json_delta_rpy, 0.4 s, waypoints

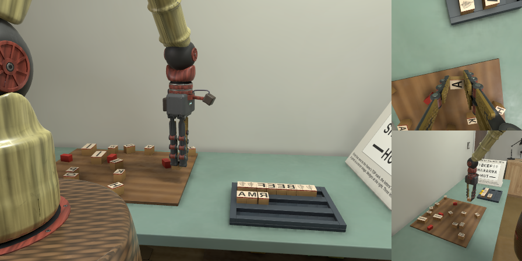R 520 -287 81, 0 0 -100, -90 43 0, 33. Base. Camera -392 -195 386, 96 -14 -25, -14 -99 0

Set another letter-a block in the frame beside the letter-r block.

{"arm": {"position": {"x": -106.4, "y": -121.5, "z": 9.4}, "rotation": {"roll": 0.5, "pitch": 0.1, "yaw": 5.5}, "grip": 0.18}, "base": {"forward": 0.2, "left": 0.2, "turn_left": 0.0}}
